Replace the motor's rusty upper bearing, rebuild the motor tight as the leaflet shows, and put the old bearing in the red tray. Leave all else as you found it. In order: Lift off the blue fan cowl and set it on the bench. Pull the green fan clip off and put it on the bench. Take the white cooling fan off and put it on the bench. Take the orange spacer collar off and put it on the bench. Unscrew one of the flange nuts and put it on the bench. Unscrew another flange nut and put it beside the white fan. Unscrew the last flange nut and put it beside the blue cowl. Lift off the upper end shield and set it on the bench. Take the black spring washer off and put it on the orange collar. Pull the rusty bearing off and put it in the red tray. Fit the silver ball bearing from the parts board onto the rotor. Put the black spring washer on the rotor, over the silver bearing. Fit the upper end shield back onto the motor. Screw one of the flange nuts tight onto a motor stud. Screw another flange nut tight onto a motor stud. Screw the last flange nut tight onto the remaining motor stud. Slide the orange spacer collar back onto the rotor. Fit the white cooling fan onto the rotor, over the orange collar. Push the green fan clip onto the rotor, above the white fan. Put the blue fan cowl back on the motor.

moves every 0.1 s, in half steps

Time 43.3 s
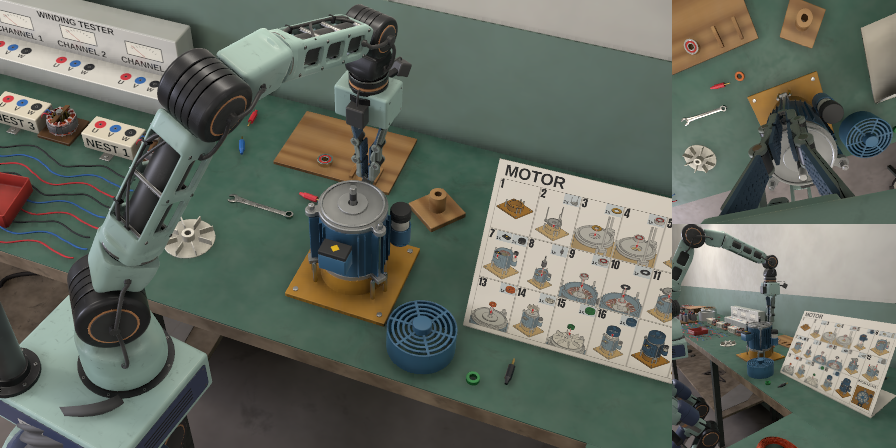C546 R507786559500600501593500464009e454692492

R499500497500384500500
R499500497500382500500e524510481
R499500497500382500500
R499500497500382500500
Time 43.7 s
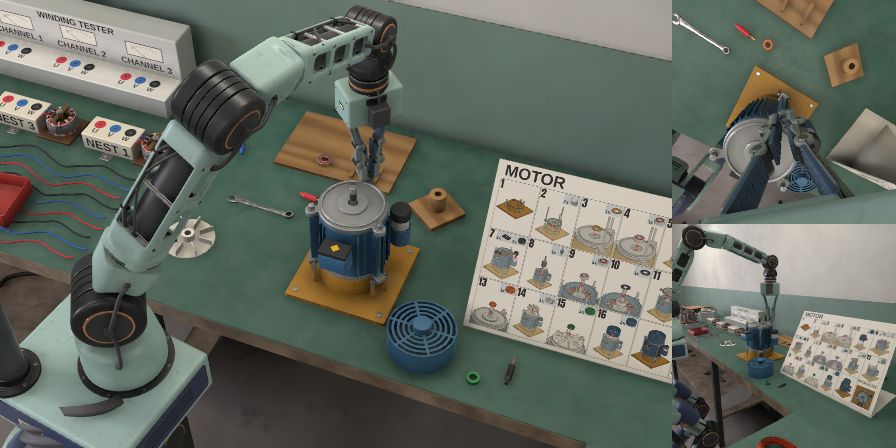C546 R506786559500600501587500550009e458694488

R501500498500388500500
R501500498500396500500
R501500498500416500510
R501500498500452500507
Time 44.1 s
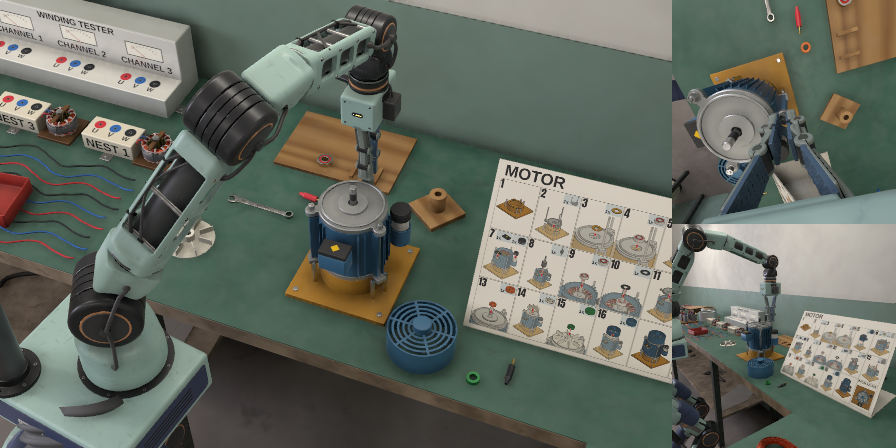C546 R506786559500600501534499594009e462696485

hold
hold
R501500498500500500500
hold
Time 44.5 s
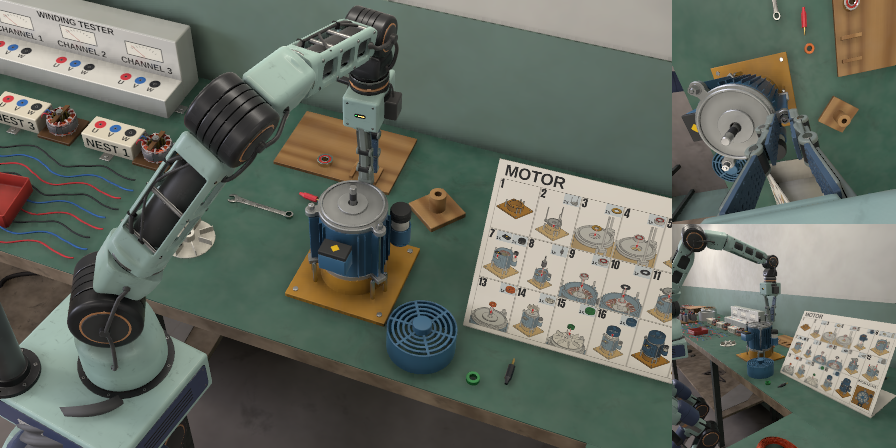C546 R507786558500600501531499595016e463696484

R499500502500506500500e504502497
R499500502500536500500e498498504
R500500500500568500500
R497500501500594500500
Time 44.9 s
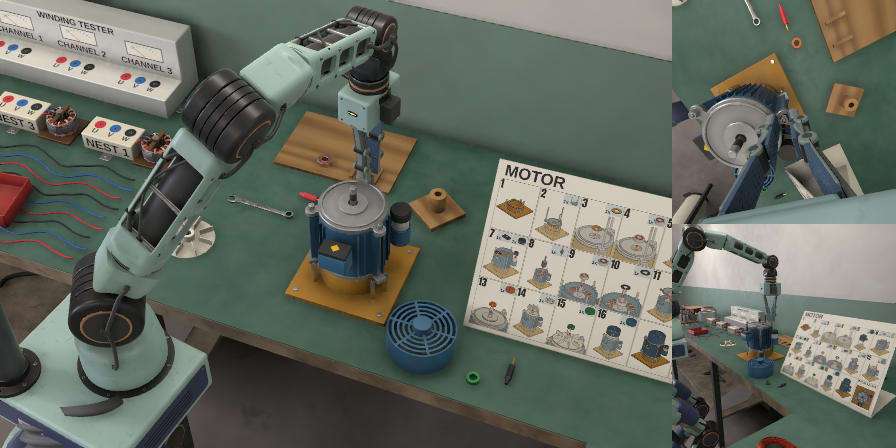C546 R506786559500600501563500578016e462695485

R497500501500610500500
R500500500500616500500
R500500500500616500500
R500500500500618500500e485494515
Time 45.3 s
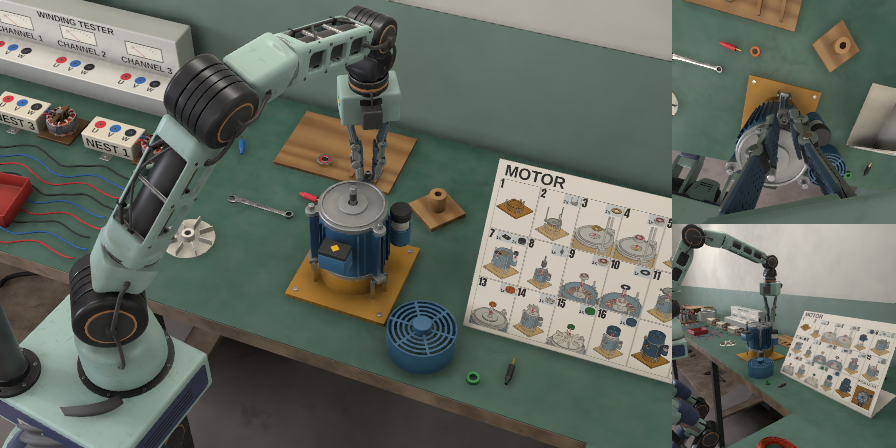C546 R506786559500600501600500501016e456693490

R500500500500618500500
R502498501500616500500
R499498502500618500500
R500500500500616500500
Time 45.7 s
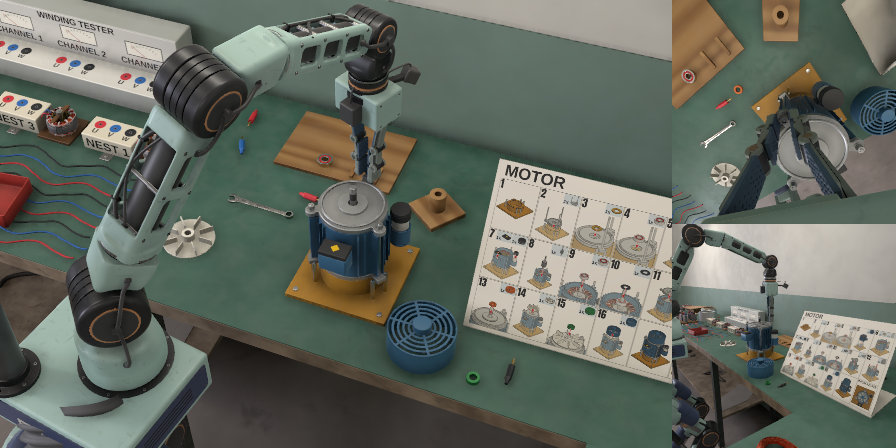C546 R506786559500600501564501423016e453692493

R501500498500616500500
R500500500500614500500
R499500502500618500500
R500500500500620500500e493500510
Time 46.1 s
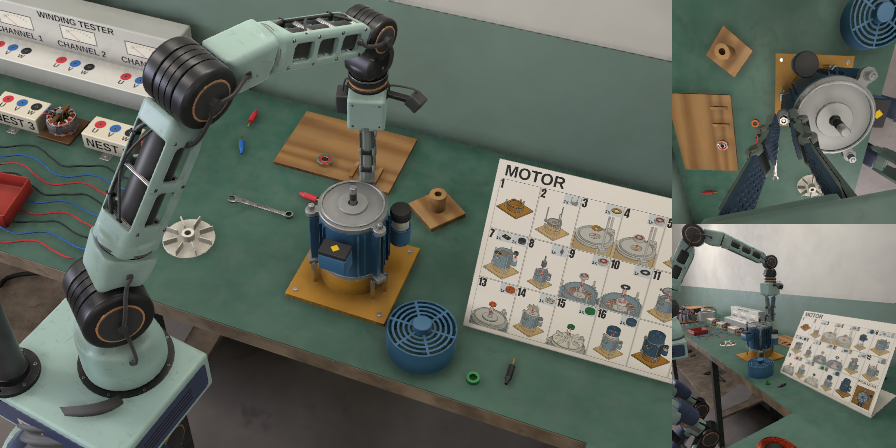C546 R506786559500600501481501402016e449691497

R500500500500616500500
R500500500500618500500
R499500502500616500500
R500500500500604500500
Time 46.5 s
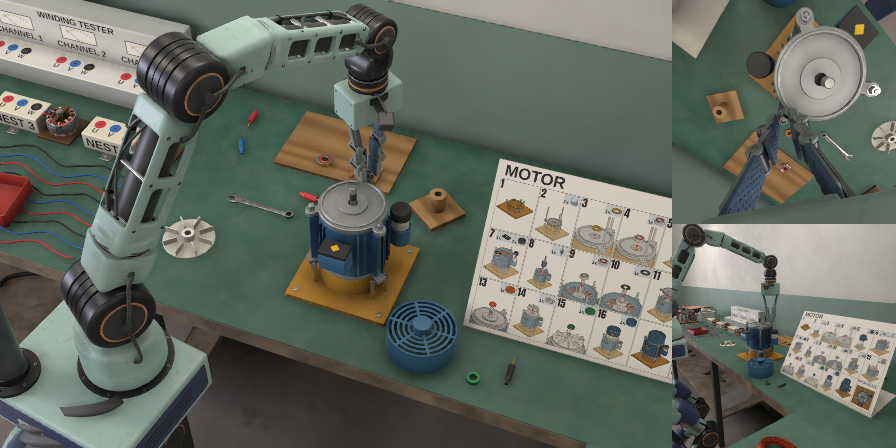C546 R506786559500600500412500452016e447691499

R501500498500584500484
R500500500500548500500
R500500500
hold
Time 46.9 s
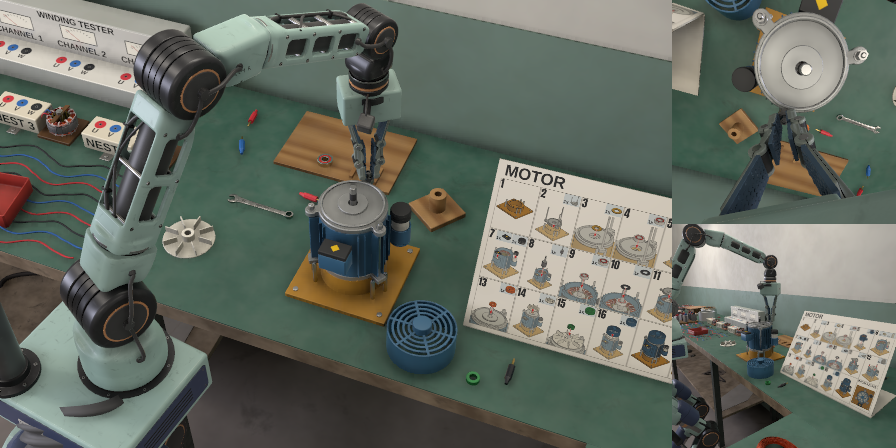C546 R507786559500600500402500480010e446691500

hold
hold
R498500499500494500500
R498500499500464500500
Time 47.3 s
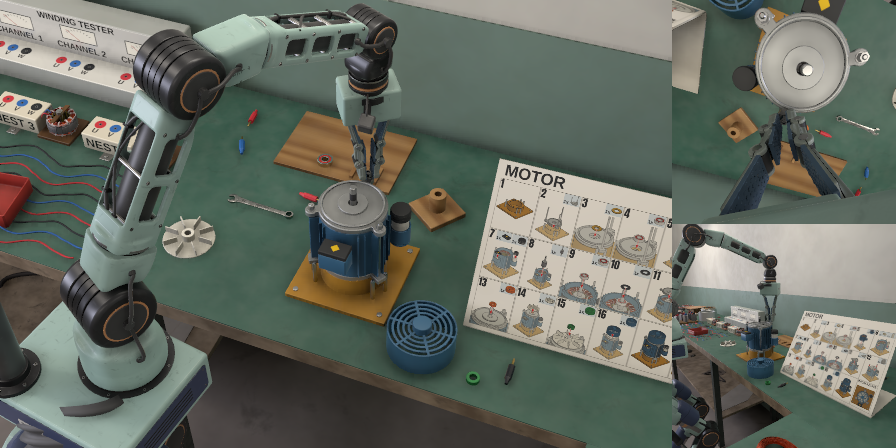C546 R507786559500600501403500475009e445691500

R500500500500432500500
R500500500500404500500
R498500499500390500500e516502483
R498500499500386500500
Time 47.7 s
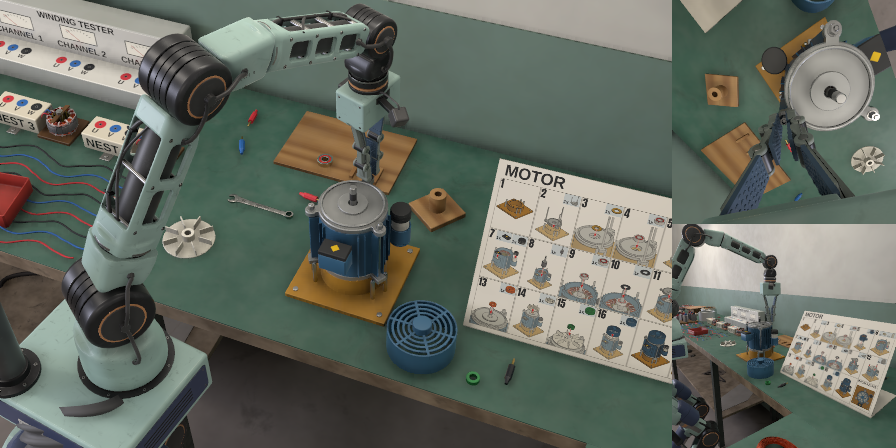C546 R507786559500600501445501416009e448691498

R498500499499384502500
R498500499499382502500
R498500499500384500500
R498500499500384500500
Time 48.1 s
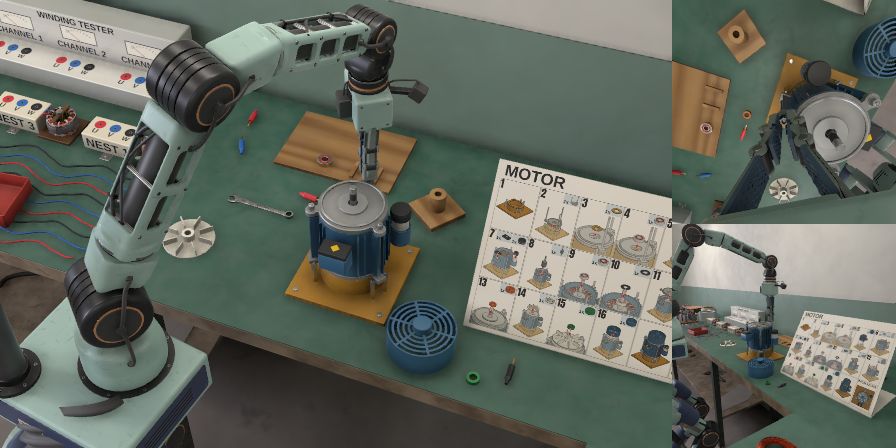C546 R507786559500600501530501405009e450691495

R498500499499384502500e520504484
R498500499499382502500
R499500497500382500500
R499500497500382500500
